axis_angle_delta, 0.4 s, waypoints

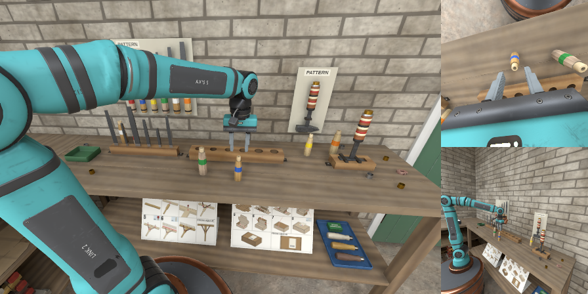R 277 -393 150, 0 0 -100, 41 91 0, 42. Camera -296 -140 507, 83 -26 -49, -31 -95 -1

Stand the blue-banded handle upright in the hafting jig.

position: 0.1 0.0 -3.9
